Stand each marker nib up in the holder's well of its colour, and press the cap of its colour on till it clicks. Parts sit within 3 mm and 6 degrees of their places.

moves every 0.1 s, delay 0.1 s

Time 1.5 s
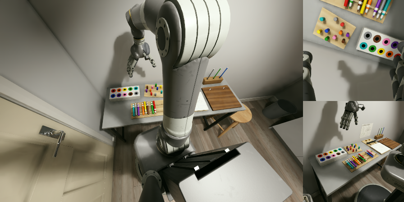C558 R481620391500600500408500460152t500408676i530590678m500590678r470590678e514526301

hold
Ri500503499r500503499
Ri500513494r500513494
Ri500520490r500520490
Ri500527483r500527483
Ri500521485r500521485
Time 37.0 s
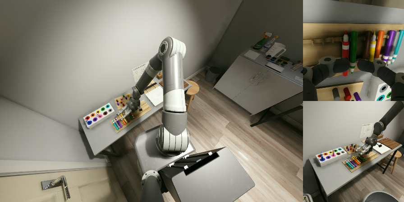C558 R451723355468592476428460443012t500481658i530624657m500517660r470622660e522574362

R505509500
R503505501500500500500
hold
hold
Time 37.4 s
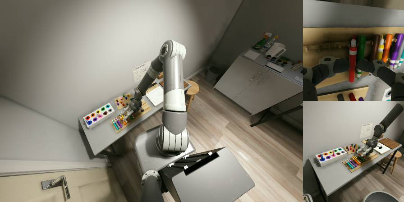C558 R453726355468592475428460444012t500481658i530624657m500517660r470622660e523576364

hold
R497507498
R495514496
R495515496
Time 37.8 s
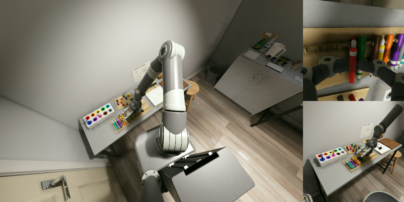C558 R452729354469592475428460443012t500481658i530624657m500517660r470622660e520579365

R496512496
R497510497
R497508498
R498505499
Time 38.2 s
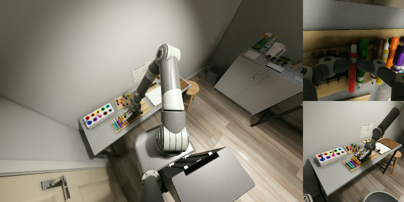C558 R450734353469592475428460444012t500481658i530624657m500517660r470622660e518583366

hold
hold
Rt500505500m500496501r500503497
hold
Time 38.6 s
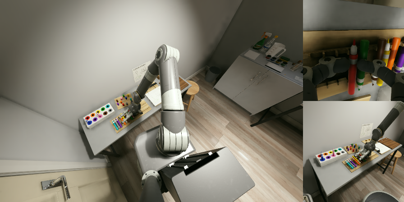C558 R450734353469592475428460443010t500482658i530624657m500516660r470622660e517583367

Rt500505500m500495501
Rt500501499m500498499r500503497
Rt500503497i500496504m500494496r500501499
Rt500505496i500493506m500490494r500497503
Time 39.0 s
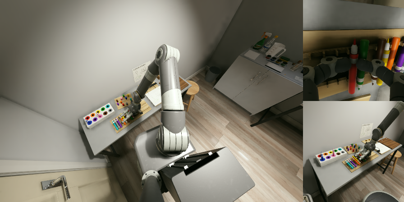C558 R450734353468592475428460443008t500483659i530624657m500515660r470620661e518583367

R498499502500500499500i500493506r500494505
R495497507499500498500t500506496i500492506m500490495r500492506
R492497510496500497500i500492506r500492506
R491498510492500495500i500492506r500494504e489507502
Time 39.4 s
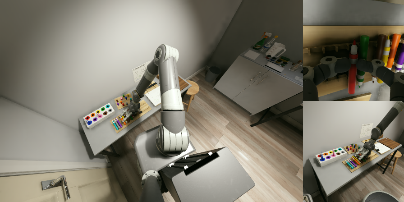C558 R448733356471592473427461445008t500483658i530614665m500515660r470612667e516583367

R493499509491499493500i500492505r500496503e483506501
R495499506493499494500i500492505r500497502e487506501
R497500503495500496500i500492505r500497502e494507502
R499500501497500498500i500492504r500499501
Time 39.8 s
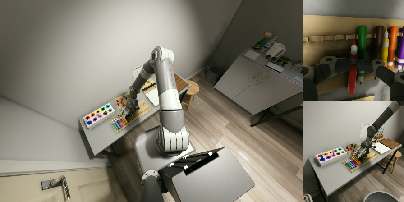C558 R446732358479590463424461449008t500483658i530605672m500515660r470608670e511586367

R500500500499500499500t500503498i500498501m500495497
R499500501t500500501i500504497m500499500r500501499
Rt500498500m500502500
Rt500497500m500503500
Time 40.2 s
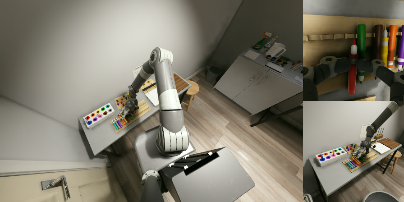C558 R446732359480590462423461449008t500483659i530605671m500515660r470605672e510587367

Ri500504498m500502500r500506496
Ri500510494r500509494
Rt500500499i500513491r500516488
R500499500501500500500i500513491r500511492
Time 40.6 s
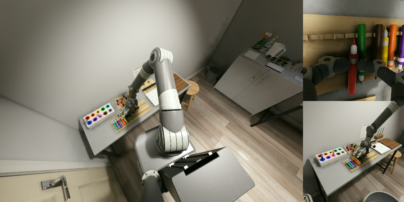C558 R446733359480590462423461449013t500481658i530614665m500517660r470611668e510587367

R501499499503501501500i500509493
R502498497506502502500i500506495r500505496
R503497496510503503500r500505496
R503497495514503504500i500501499r500505495
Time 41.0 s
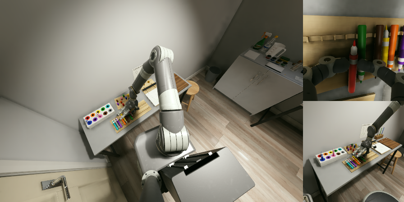C558 R446732358476593471423464448012t500481658i530623659m500517660r470619662e510582365

R504497494517504505500i500503497r500505495
R504498492518504506500r500505496
R504499492517504506500r500503497
R504500492517504506500r500505496
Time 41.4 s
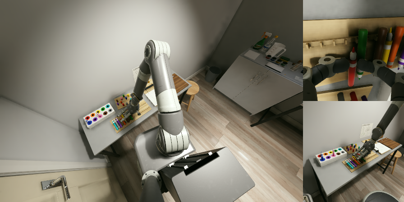C558 R448731355467594497422471444012t500481658i530622659m500517660r470622659e500572359

R504502492516504505500
R504502493513503504500t500501500i500502498m500498499r500501499e472503492
R503502496509502503500t500503499i500499501m500495498r500495504
R502502498505501501500t500501499i500502498m500498499r500499500
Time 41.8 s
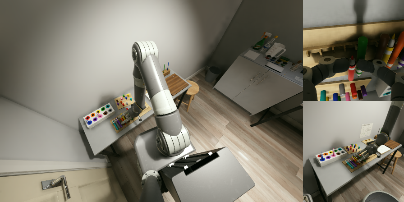C558 R449732353462591516421477443010t500482658i530621660m500515659r470623658e489572355

Rt500502499i500500499m500497499r500496503
Rt500500501i500504496m500502501r500504497
Rt500500501
Rt500504501i500506495m500496501
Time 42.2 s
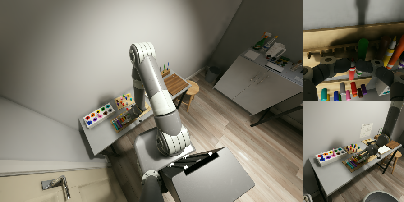C558 R449732353462591518421478443008t500483658i530620661m500514659r470625657e487572355

Rt500505500m500496501
Rt500505500m500495500
Rt500500499m500499500
Rt500501498i500499500m500496497r500498501
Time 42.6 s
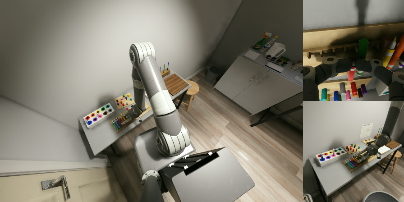C558 R450732353462591518421478443003t500486659i530624658m500512661r470625657e487572355

Rt500502498i500495504m500494496r500494505
R500498500500499500500i500493506r500493506
R502493501501497501500i500495504m500495497r500492506
R502486503500497500500i500497502r500492506
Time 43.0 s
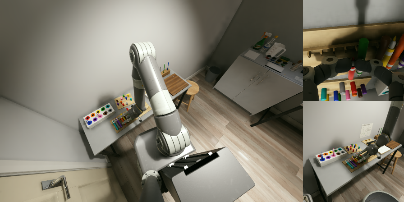C558 R450731353461590518422478441003t500485658i530615665m500512660r470618663e489571354

R500478505499497497500r500492506
R497472509499498494500r500492505
R495469512498499492500i500502498r500493505
R492471515498499491500
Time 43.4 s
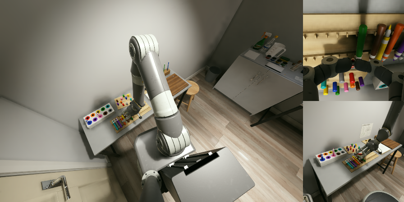C558 R449719357467593515423483439003t500485658i530609670m500512660r470608669e490558345

R491477515498499492500r500495503
R488483514498500494500r500498501
R487487514499500494500
R488491513499500495500r500499500
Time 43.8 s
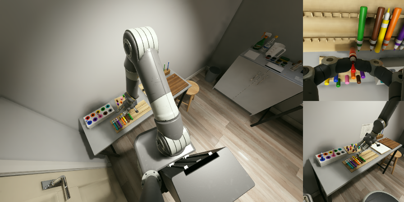C558 R445711363477597512422489439003t500485658i530607671m500512660r470605672e486551336

R490494510499500497500
R494497506500500498500
hold
hold
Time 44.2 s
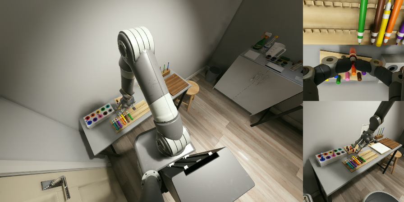C558 R442710366481597511422492439003t500485658i530607671m500512660r470603672e484551334

hold
hold
hold
R499489500t500504498m500494497
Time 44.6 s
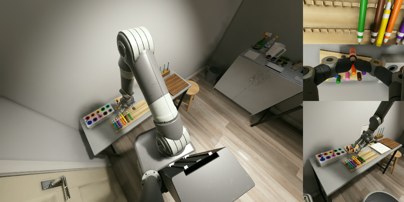C558 R442710366481597512421492439003t500485658i530607671m500512660r470603672e484551334

R496478499t500506497i500504497m500491496r500497501
R484471495i500503498r500495503
R469469491499500499500i500503498m500491495r500494503
R458471488i500503498
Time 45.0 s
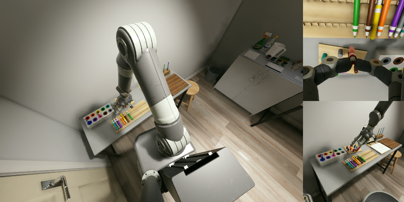C558 R434698364481597511421492439003t500485658i530606672m500511661r470599674e485544326

R454474487499500498500
R454477487i500502499r500498501
R453480487499500499500
R452482487499500499500e479505485
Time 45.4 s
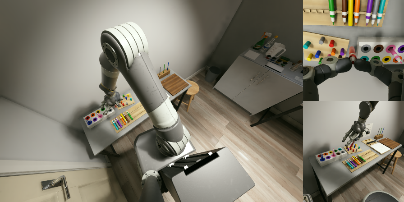C558 R414688358483598510421493439003t500485658i530607671m500511661r470596676e478543317

R451483487499500498500e477507486
R450484486499500498500e477510489
R451486486499500499500e477512491
R451489487498500499500e476515493
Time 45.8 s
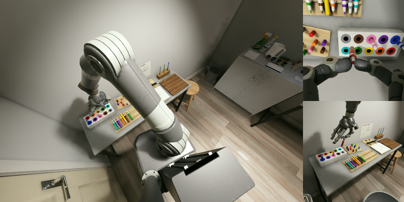C558 R392680352486599508421494439003t500485658i530608670m500511661r470595676e467546312

R450492487498500498500
R449498486499500498500
R449505486498500497500
R452515487497500496500
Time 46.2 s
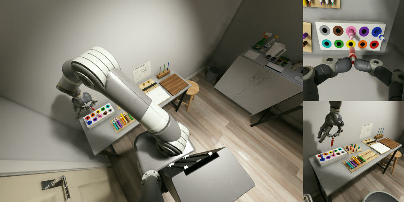C558 R370679346491599505421496439003t500485658i530608670m500511661r470595676e454558310

R455524488497500496500
R461529490498500497500
R467530492498500497500
R477524494498500498500
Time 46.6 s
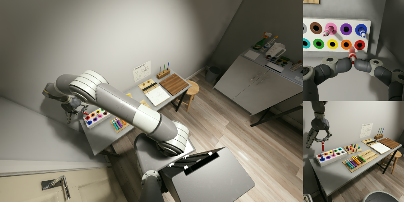C558 R352691341498600501420499440003t500485658i530608670m500511661r470595676e439581310

R486516497
R492508499500500500500
R496504499
hold
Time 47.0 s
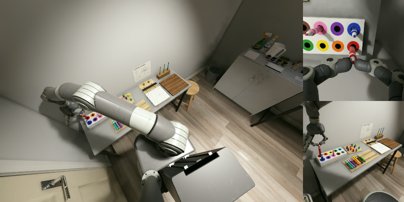C558 R348697340500600500420500440003t500485658i530608670m500511661r470595676e435590310

R499500501
hold
hold
R498501502497500500500
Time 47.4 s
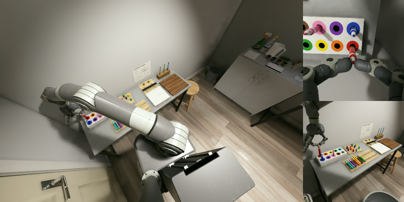C558 R348697340499600500420500440003t500485658i530608670m500511661r470595676e435590310

R497502505495500499500
R499506505496500499500
R499509502497500499500
R500509500
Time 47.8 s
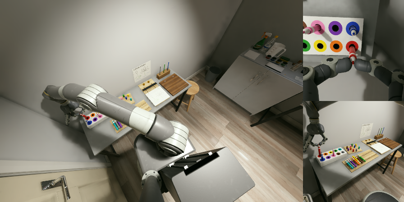C558 R347699341501600494420497440003t500485658i530608670m500511661r470595676e434597313

R499510502
R497508505
R495507508
R495512507
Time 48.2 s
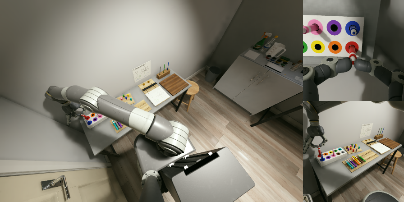C558 R346703343501600494420497440003t500485658i530608670m500511661r470595676e433604314

R497517504
R499515501
R500510500t500504497m500493496r500499500
R500506500t500501499m500498499r500499500
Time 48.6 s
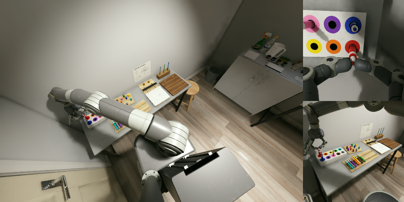C558 R345709344501600494420497440003t500485658i530608670m500511661r470595676e432611314

Rt500499500m500501500r500501500
R500500500t500498500m500502500r500501500
Rt500496500m500504500
Rt500498500i500507495r500512494
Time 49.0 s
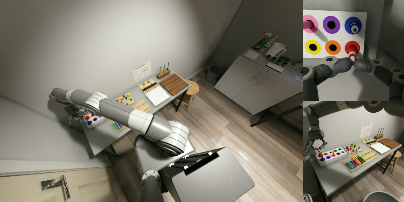C558 R345710344501600494420497440007t500483658i530608670m500513661r470596676e432611314

Ri500512491r500519489
R500498500i500512491r500522486
R500490500i500510492r500515489
R503481501r500511492
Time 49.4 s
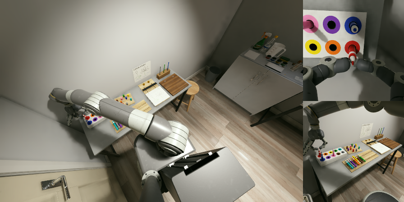C558 R345708344501600494420497440010t500482658i530620661m500515661r470618663e432610314

R517481504498500499500i500504496r500506495
R531485506495500499500r500504497
R542490509494499499500i500502498r500502498
R549493510493499498500
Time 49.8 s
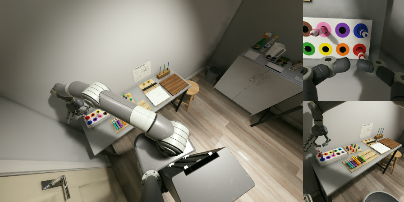C558 R357701347502599489421494440010t500482658i530624658m500515661r470624657e438592319

R552496509492499497500
R552498510492499498500
R552499511492499498500
R553500511492499497500
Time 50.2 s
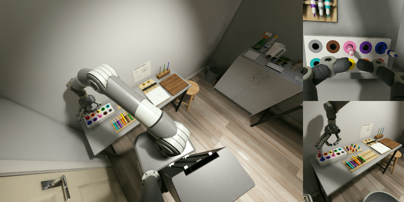C558 R380700351504597478421490439010t500482658i530625657m500515661r470624657e450578329

R552501510492499497500
R552501511492499497500e522488516
R552500511492499497500
R552500511492499498500
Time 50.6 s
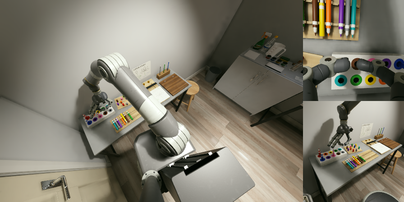C558 R403700355508594467422485439010t500482658i530625657m500515661r470624657e461572337

R551504511492499498500
R550510510493498497500
R545520509494499497500
R539531508494499498500
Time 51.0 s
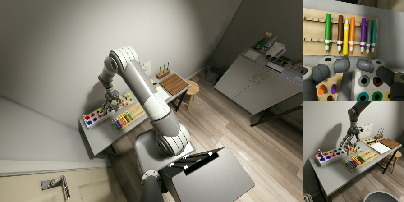C558 R425705359511590458423481440010t500482658i530625657m500515661r470624657e471572345

R533537507495499498500
R528539506496500499500
R520532504497500499500
R513522502
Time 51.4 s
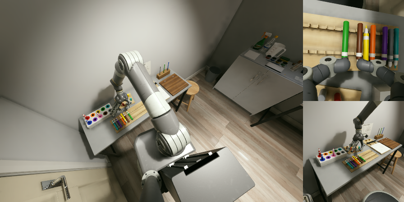C558 R437721361513586451423478440010t500482658i530625657m500515661r470624657e474583353

R507513502
R504507501500500500500
R502503500
hold
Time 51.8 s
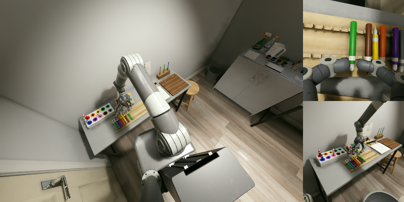C558 R439725361513586451423478440010t500482658i530625657m500515661r470624657e474586355

R500500500
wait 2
R496504503
R491510507500499500500
R490515507
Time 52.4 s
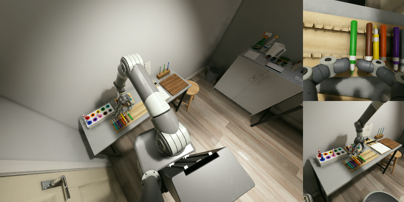C558 R438726363513586451423478440010t500482658i530625657m500515661r470624657e473590356

R492517504
R496516501
R498512499
R498507499
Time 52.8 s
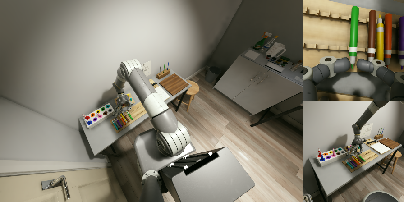C558 R435733364514586451423478440010t500482658i530625657m500515661r470624657e471597356

R499503500
hold
Rt500502500m500498500
Rt500505500m500494500
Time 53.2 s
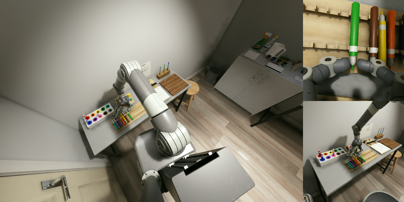C558 R435734364514586451423478440010t500482658i530625657m500515661r470624657e470597356

Rt500505500
Rt500505500m500494500
Rt500500499i500499501m500497498r500499501
Rt500502497i500493506m500495496r500494505
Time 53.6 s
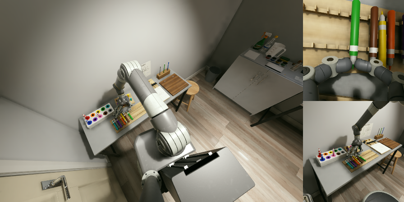C558 R435734364513586451423478440003t500485659i530625657m500512662r470624657e470597356

Rr500493506
R501494500t500504498i500492506m500494497r500492506
R502486501i500492506r500492506e500486495
R505475501504501501500i500492506r500492506e504468491
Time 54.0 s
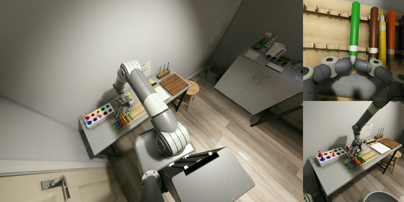C558 R435733364513586451423478440003t500485658i530617663m500511661r470616663e471594356

R507466498509502502500i500492505r500492505
R509463495512502503500i500492505r500492505
R510466493513502503500i500494504r500493504
R510472490513502503500i500495503r500495503
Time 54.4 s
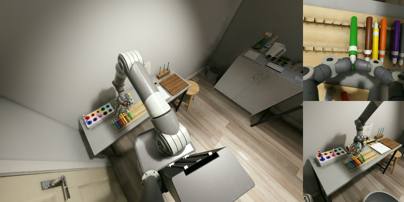C558 R438719363509593464422484439003t500485659i530607670m500511661r470607670e475571348

R510478487511501502500
R508485487508501501500
R506491490506500501500m500496498r500501500
R503496495i500503498r500503498
